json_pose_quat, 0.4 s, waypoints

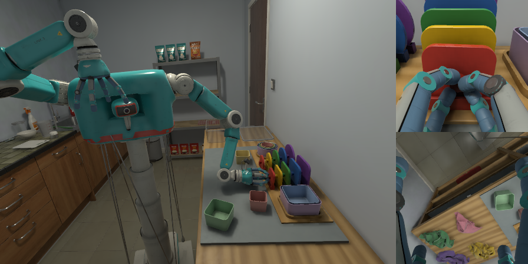R 355 0 1386, 0 0 -100, 0 100 0, 126, tips 0 -73 123, 72 0 123, 0 72 123, -72 0 123. L 206 630 909, 20 98 -10, 71 -7 71, 10, tips 0 4 119, 12 0 124, 0 -19 126, -12 0 124. Base. Camera 1001 215 1485, -93 11 -34, 15 99 -9
{"right": {"position": [0.355, 0.000, 1.386], "rotation": [0.001, 0.000, -1.000, 0.000], "gripper": 0.126, "thumb": [0.000, -0.073, 0.123], "index": [0.072, 0.000, 0.123], "middle": [0.000, 0.072, 0.123], "ring": [-0.072, 0.000, 0.123]}, "left": {"position": [0.206, 0.630, 0.909], "rotation": [0.193, -0.349, -0.654, -0.643], "gripper": 0.010, "thumb": [0.000, 0.004, 0.119], "index": [0.012, 0.000, 0.124], "middle": [0.000, -0.019, 0.126], "ring": [-0.012, 0.000, 0.124]}, "base": [0.000, 0.000, 0.000]}

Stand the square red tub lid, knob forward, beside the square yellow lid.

{"left": {"rotation": [0.194, -0.348, -0.654, -0.643], "gripper": 0.000, "thumb": [0.000, 0.012, 0.123], "index": [0.011, 0.000, 0.124], "middle": [0.000, -0.001, 0.119]}}
